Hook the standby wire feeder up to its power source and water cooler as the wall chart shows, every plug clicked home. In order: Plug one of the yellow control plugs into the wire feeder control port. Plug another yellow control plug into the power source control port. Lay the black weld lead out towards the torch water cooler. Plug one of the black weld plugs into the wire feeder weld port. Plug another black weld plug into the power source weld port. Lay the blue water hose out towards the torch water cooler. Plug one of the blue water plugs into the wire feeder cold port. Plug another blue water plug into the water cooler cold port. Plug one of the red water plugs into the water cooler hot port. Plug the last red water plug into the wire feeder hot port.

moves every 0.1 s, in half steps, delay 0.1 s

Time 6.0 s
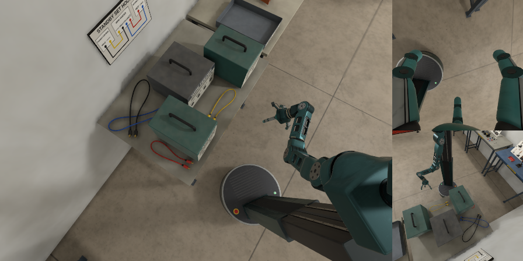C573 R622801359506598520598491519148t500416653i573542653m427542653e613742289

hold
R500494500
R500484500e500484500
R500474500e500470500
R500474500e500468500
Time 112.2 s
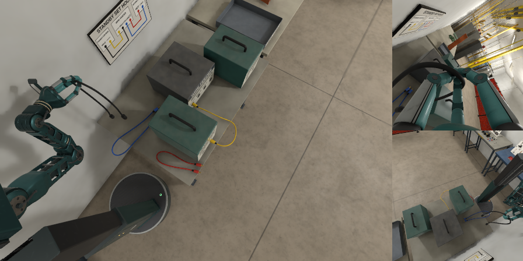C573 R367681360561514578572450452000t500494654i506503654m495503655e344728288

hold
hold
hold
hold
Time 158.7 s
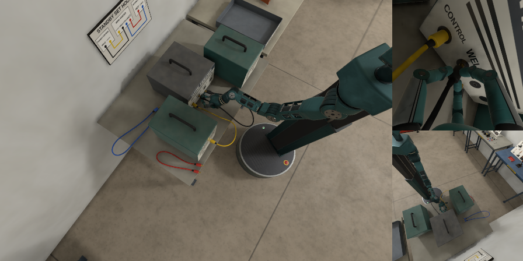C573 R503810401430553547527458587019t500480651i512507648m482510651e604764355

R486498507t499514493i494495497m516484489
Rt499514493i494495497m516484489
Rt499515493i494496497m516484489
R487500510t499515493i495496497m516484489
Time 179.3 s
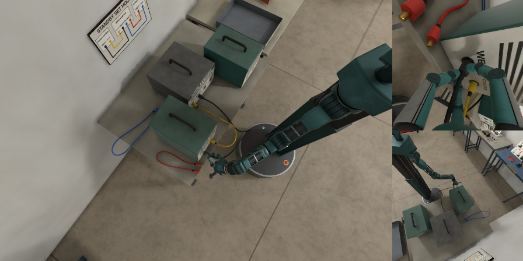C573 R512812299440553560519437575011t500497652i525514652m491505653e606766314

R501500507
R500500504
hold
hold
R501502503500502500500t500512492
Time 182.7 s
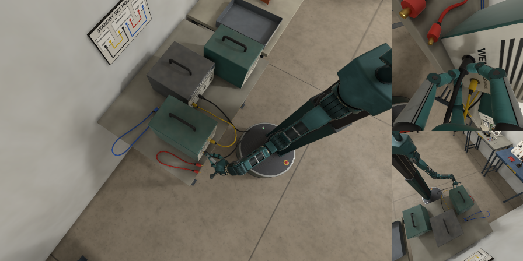C573 R512813300440552561521437574011t500497652i525515652m492505653e606765313

R459502526t500514492i480489492m519489487
R463504526m520488486
hold
R484502517
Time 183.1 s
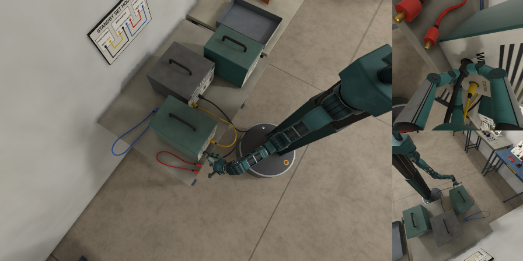C573 R510813300440551561521437574011t500497652i525514651m491505653e604764313

R495502511
R504502506
R510500502
R511500500
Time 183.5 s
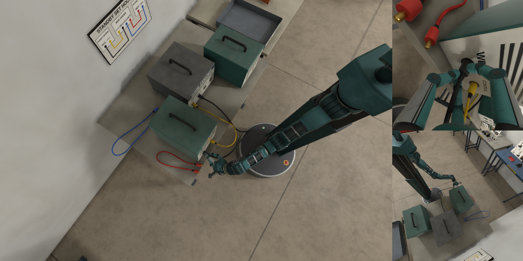C573 R511813300440551561521437574012t500497652i526515652m492505653e606765313

hold
hold
R509500499m520489487
R510500498t500505495i484491494m512493491
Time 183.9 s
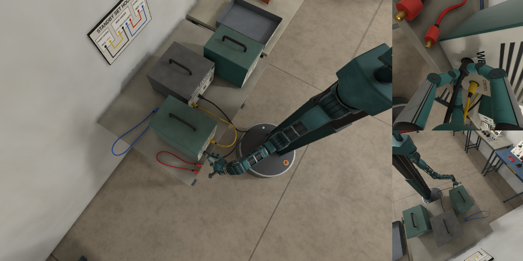C573 R511813300440551561521437574012t500497652i526515652m492505653e606765313

R512498496t500488499i492495498m497502497
Rt500480500i497498500m486508499
R513496495t500480501i498499500m484509499
R509496495500500500500t500486502i498499500m486508500
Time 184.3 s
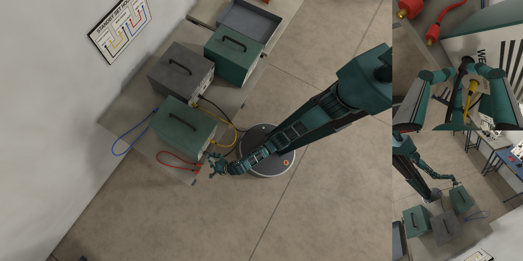C573 R513812300440552561521437575031t500479652i525514653m482511652e606766313

Rt500493501i498499500m494504501
hold
Rt500499500m501499500
hold
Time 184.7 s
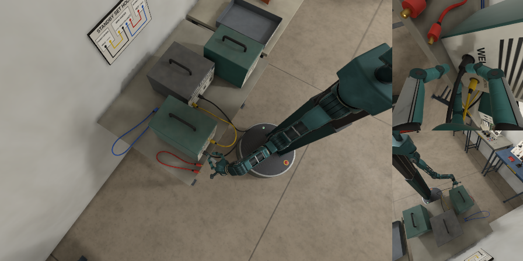C573 R513812299440552561521437575039t500473653i524514653m475514653e607766313

R500494500
R501470498
R502446494498502499500
R520436493487506499500
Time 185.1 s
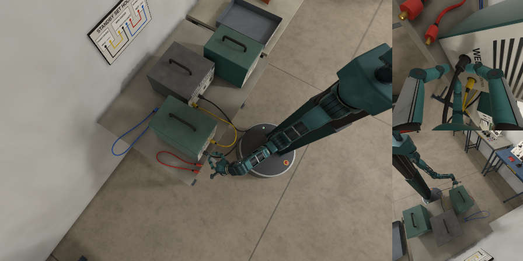C573 R514807299440552561521437575038t500473653i523513653m476514652e607766313

R539442501476512501500
R559458525470516500500
R566472549468518500500
R569482563467518501500
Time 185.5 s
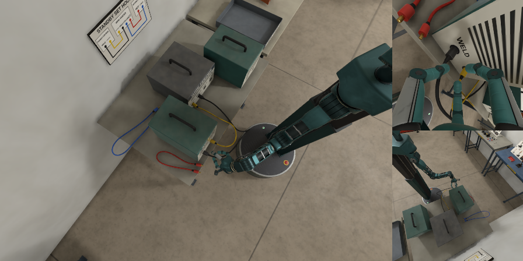C573 R524798303446564555529453584038t500473653i523513653m476514652e615770319

R567486567467518501500
R567486567468518500500
R567486567468518500500
R566486564468518500500
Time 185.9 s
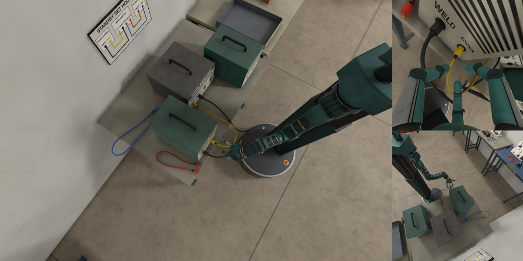C573 R540794318452577542541477588038t500473653i523513653m476514652e629774330

R560488558471516501500
R537492537482512501500
hold
hold
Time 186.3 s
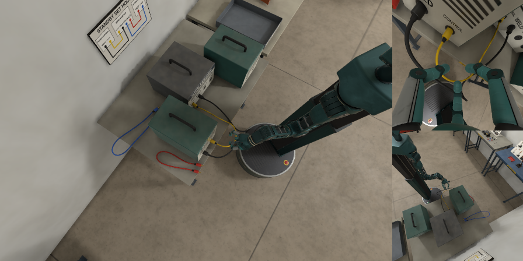C573 R547793324454582536547488588038t500473653i523513653m476514652e638774334

hold
hold
hold
B500500502
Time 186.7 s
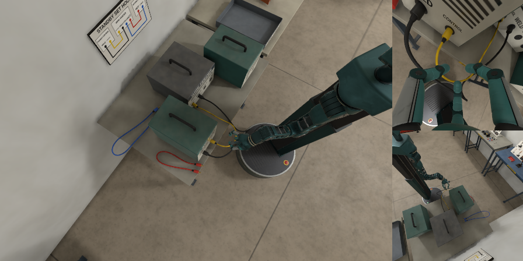C573 R547793324455581536547487587038t500473653i523513653m476514652e638774333

B500500508
R500500500 B500500517
B500500527
R501500498 B500500536
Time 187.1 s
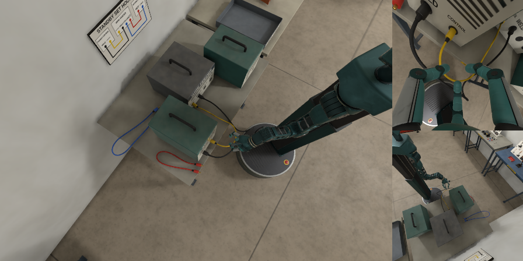C573 R548793319453581534543487589038t500473653i523513653m476514652e638774333

B500500544
B500500551
B500500559
B500500565
